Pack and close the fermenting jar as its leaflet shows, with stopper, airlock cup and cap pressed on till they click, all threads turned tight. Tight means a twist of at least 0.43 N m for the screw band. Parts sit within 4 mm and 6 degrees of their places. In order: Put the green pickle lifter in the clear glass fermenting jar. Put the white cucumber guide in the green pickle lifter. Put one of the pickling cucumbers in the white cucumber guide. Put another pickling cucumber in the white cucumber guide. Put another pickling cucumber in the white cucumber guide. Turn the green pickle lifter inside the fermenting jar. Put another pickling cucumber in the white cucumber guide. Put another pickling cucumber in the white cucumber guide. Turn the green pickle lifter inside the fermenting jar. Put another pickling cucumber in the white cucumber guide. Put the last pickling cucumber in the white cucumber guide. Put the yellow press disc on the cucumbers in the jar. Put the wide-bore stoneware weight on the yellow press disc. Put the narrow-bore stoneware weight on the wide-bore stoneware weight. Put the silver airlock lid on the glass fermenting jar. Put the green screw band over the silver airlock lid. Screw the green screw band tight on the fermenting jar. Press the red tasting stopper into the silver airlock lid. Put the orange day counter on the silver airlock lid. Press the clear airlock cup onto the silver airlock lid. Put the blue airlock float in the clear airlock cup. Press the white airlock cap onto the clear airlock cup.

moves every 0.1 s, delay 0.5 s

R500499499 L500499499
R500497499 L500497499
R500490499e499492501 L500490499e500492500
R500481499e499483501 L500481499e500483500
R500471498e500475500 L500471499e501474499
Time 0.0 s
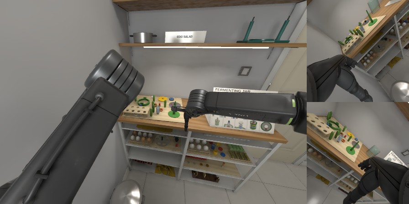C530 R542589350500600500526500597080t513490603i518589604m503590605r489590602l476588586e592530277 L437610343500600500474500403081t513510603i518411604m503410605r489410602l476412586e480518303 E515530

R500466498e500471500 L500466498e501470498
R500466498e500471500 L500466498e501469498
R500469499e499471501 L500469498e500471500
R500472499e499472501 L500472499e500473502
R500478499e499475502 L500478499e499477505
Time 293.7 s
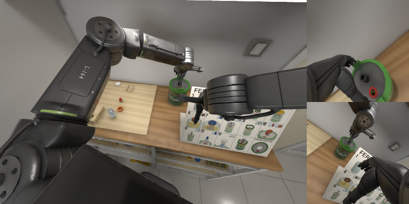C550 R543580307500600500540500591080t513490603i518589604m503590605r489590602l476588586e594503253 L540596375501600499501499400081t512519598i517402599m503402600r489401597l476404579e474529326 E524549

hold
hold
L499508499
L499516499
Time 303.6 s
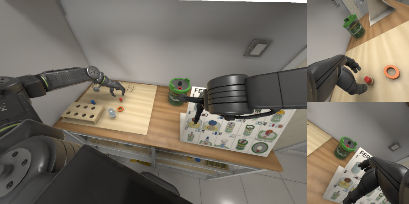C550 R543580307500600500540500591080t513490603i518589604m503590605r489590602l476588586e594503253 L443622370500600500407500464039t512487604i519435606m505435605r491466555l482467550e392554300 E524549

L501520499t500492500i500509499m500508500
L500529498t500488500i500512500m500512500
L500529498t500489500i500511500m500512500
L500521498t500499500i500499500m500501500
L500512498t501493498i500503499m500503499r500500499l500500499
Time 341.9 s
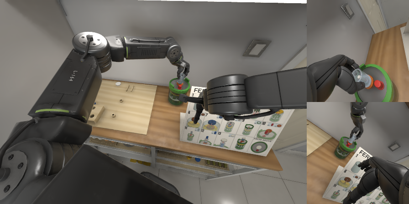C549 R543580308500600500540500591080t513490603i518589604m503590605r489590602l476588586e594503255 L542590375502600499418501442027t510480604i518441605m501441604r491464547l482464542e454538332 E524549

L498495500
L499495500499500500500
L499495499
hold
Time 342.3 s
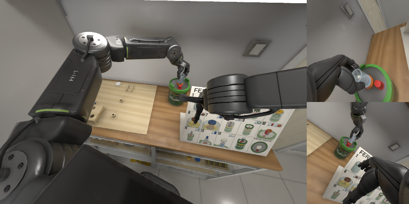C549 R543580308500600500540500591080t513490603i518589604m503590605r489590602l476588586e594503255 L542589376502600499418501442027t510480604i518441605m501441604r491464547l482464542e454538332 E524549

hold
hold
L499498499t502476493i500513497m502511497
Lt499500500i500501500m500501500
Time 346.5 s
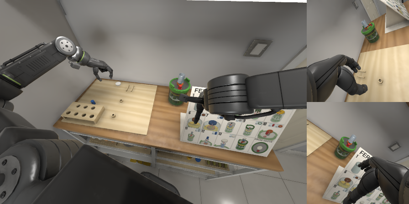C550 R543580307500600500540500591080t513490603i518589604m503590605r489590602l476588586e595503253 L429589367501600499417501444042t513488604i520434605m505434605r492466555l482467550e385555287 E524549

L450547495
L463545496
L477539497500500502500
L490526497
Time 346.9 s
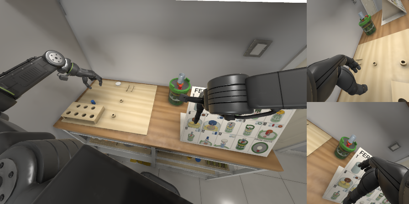C550 R543581308500600500540500591080t513490603i518589604m503590605r489590602l476588586e595503253 L410603365501600500417501444042t513488604i520434605m505434605r492466555l482467550e383559281 E524549

L496514498
hold
hold
hold
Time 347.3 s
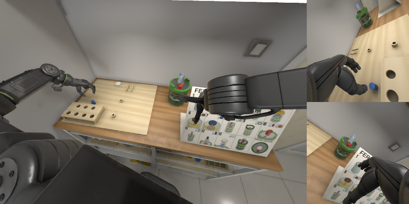C550 R543580308500600500540500591080t513490603i518589604m503590605r489590602l476588586e595503253 L398616364501600500417501444042t513488604i520434605m505434605r492466555l482467550e383560281 E524549

hold
hold
hold
L503498498
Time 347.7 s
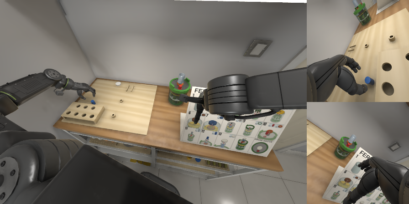C550 R543580307500600500540500591080t513490603i518589604m503590605r489590602l476588586e595503253 L396621364500600500417500445042t513488604i520434605m505434605r492466555l482467550e383560282 E524549

hold
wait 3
L501510499t500497500i500503500m500503500
L501520499t500491500i500509500m500509500
L500528499t500488500i500512500m500512500
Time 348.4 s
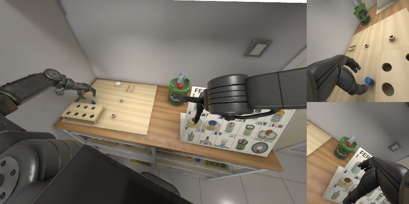C550 R543580308500600500540500591080t513490603i518589604m503590605r489590602l476588586e595503253 L397621364500600500417500444042t513488604i520434605m505434605r492466555l482467550e383560282 E524549

L500529499t500488500i500512500m500512500
L500521498t500491500i500506500m500506500
L500512498t500497500i500504500m500504500
Lt500502500
Lt500497499i499504499m500504499
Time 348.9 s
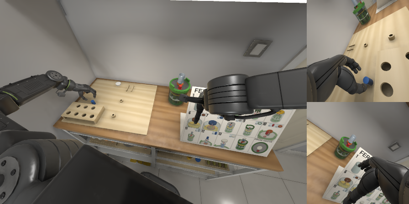C550 R543580308500600500540500591080t513490603i518589604m503590605r489590602l476588586e595503253 L397626364500600500417500445028t513481604i520441606m505441606r492466555l482467550e384559284 E524549

Lt501491497i499505498m500505497r500500497l500500498
Lt501488496
Lt501486496i499506498m500506497l501500498
Lt501488497r500500498l501500498
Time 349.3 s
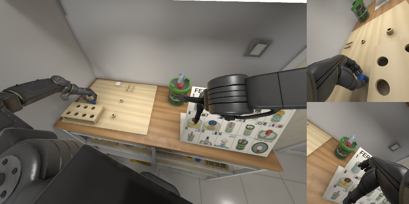C550 R543581308500600500540500591080t513490603i518589604m503590605r489590602l476588586e595503253 L397631364500600500417500444016t513476605i520447606m505447606r492466555l482467550e385559286 E524549

Lm500507498r500500498
Lr500500498l500500498
hold
Lm499506498r500500498l500500498
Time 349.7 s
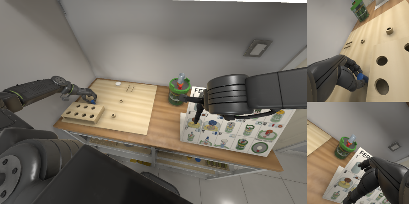C550 R543580308500600500540500591080t513490603i518589604m503590605r489590602l476588586e595503253 L397632364500600500417500444014t513475604i520448605m505448605r492466553l482467548e385559286 E524549

hold
hold
L501486499r500499498l500499499
L503472499
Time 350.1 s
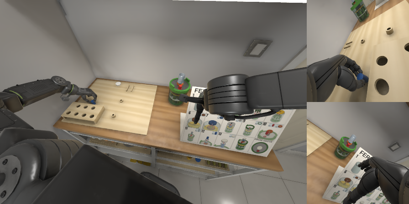C550 R543580308500600500540500591080t513490603i518589604m503590605r489590602l476588586e595503253 L397632364500600500417500444014t513475604i520449605m506448605r492466551l482467546e385559286 E524549

L514459500501499500500
L528454501500498500500
L545456502500496500500
L558461504500495500500
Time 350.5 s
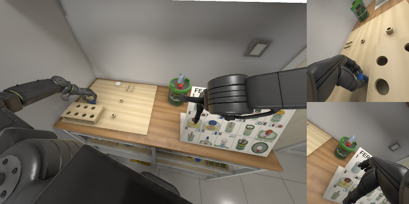C550 R543580308500600500540500591080t513490603i518589604m503590605r489590602l476588586e595503253 L397631364500600500417500444014t513475604i520449605m505448605r492466549l482467544e385559286 E524549

L566466504500494500500
L570469504500494499500
L571470503500494499500
L572470502501494499500
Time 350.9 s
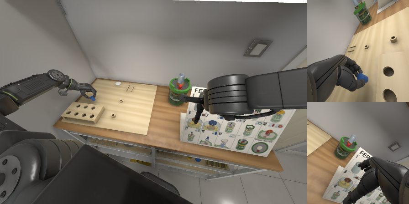C550 R543580308500600500540500591080t513490603i518589604m503590605r489590602l476588586e595503253 L403619365500600500418500443014t513475604i520449605m505449605r492465548l482466544e383559282 E524549

L572471501501494499500
L573471501500494499500
L573472501500495499500
L573473501500495499500
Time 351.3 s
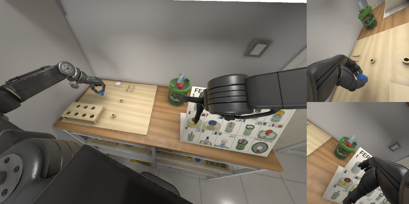C550 R543581308500600500540500591080t513490603i518589604m503590605r489590602l476588586e595503253 L421610367499600499421499439014t513475604i520449605m505449605r492465548l482466544e383558283 E524549

L573474501500495499500
L573475500500495499500
L574475500501495499500e534477541
L574476500501496499500e538476541
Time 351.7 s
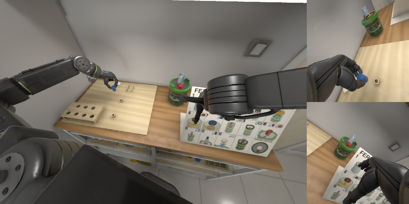C550 R543580308500600500540500591080t513490603i518589604m503590605r489590602l476588586e594503253 L445600368499600499426499433014t513475604i520449605m505449605r492465548l482466544e387554292 E524549

L574476501501496500500t500488496r500499499l500499499
L574476501500496500500
L574476501500496500500
L574476501
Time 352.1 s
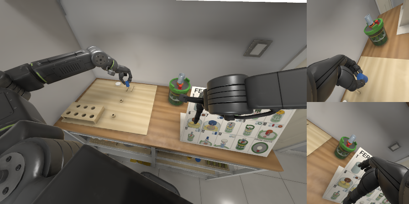C550 R543580307500600500540500591080t513490603i518589604m503590605r489590602l476588586e594503253 L465594369500600499429499430014t513475604i520449605m505449605r492465548l482466544e392550300 E524549

L574476502e559478530
L573475502501500499500e562478526
L573474504501504499500
L572473505501508499500
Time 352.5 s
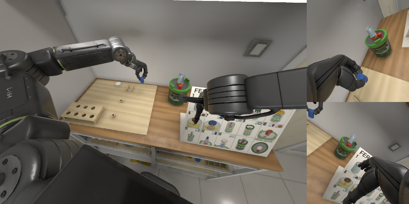C550 R543581307500600500540500591080t513490603i518589604m503590605r489590602l476588586e594503253 L490586370499600499432499426014t512475604i520449605m505449605r492464547l482465543e409541316 E524549

L571472507501512499500
L569473507501515499500
L560483507501516499500
L549498506501514499500
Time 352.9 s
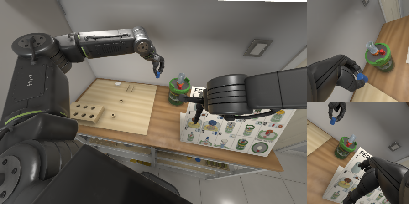C550 R543580307500600500540500591080t513490603i518589604m503590605r489590602l476588586e594503253 L512578371499600499433499426014t512475604i520449605m505449605r492464547l482465543e427534325 E524549

L531513504e533509505
L516521502
L505519500501502500500
hold
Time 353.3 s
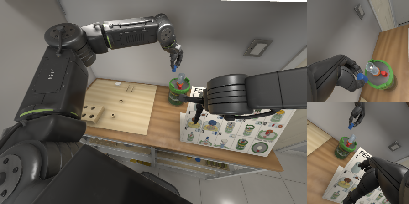C550 R543580307500600500540500591080t513490603i518589604m503590605r489590602l476588586e594503253 L533570374500600499423499436014t512475604i520449605m505449605r492464547l482465543e446532329 E524549

hold
hold
hold
hold
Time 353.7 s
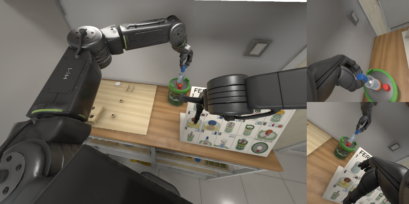C550 R543580307500600500540500591080t513490603i518589604m503590605r489590602l476588586e593503253 L541575375500600499419500442014t512475604i520449605m505449605r492464547l482465543e454534330 E524549

L499499499
hold
L498499499
L498499499
hold
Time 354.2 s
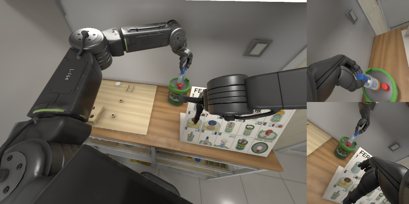C550 R543580307500600500540500591080t513490603i518589604m503590605r489590602l476588586e594503253 L541577375500600500418500442014t512475604i520449605m505449605r492464547l482465543e454535330 E524549

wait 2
L499502498498500500500
L499505498496500501500
L499508498
L500510498
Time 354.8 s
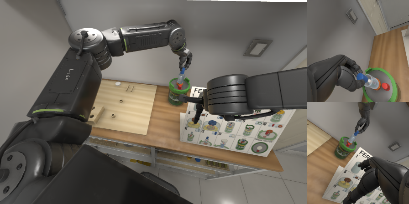C550 R543580307500600500540500591080t513490603i518589604m503590605r489590602l476588586e594503253 L541576375500600500418500442014t512475604i520449605m505449605r492464547l482465543e453535330 E524549

L500511498
L500511498
L500510499
L500510499
hold
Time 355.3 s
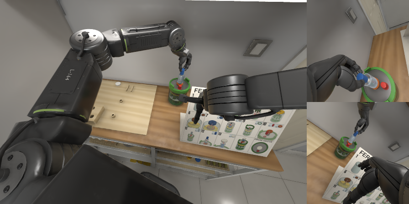C550 R543580307500600500540500591080t513490603i518589604m503590605r489590602l476588586e594503253 L541578375499600497418498442014t512475604i520449605m505449605r492464547l482465543e454536331 E524549

hold
hold
hold
hold
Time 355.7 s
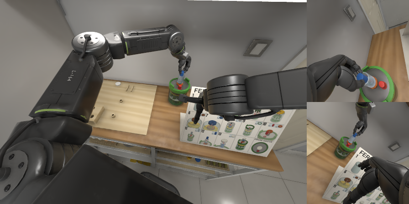C550 R543580307500600500540500591080t513490603i518589604m503590605r489590602l476588586e594503253 L541581375499600496418497442014t512475604i520449605m505449605r492464547l482465543e454537331 E524549

hold
hold
hold
L500500498
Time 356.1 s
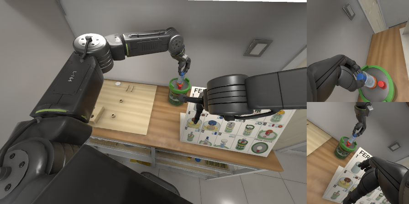C550 R543580307500600500540500591080t513490603i518589604m503590605r489590602l476588586e594503253 L541583375499600496418497442014t512475604i520449605m505449605r492464547l482465543e454538331 E524549

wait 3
L500499499t501491498i500504499m500505498
Lt500497500i500501500m500502500
Lt500501500i500499500m500499500
Lt500501500
Lt500501500i500498500m500498500
Lt500502500i500497500m500497500
Lt500505500i500494500m500493500r500500501l500500501
Lm500492500r500502503l501502502
